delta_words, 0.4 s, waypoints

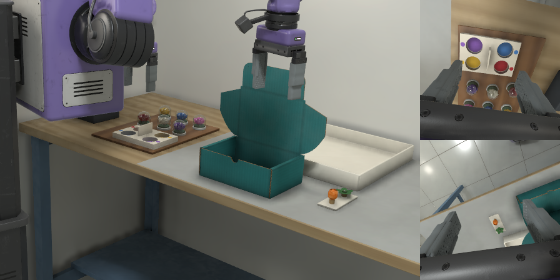R 150 311 1317, 0 100 0, -62 0 79, 94. L -178 435 1812, 0 100 1, -78 0 63, 80. Base. Camera 614, 1 31 95, 100 -5 0

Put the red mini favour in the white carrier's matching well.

R right 0 L left 9 down 79 away 145 ccw 2 close 28
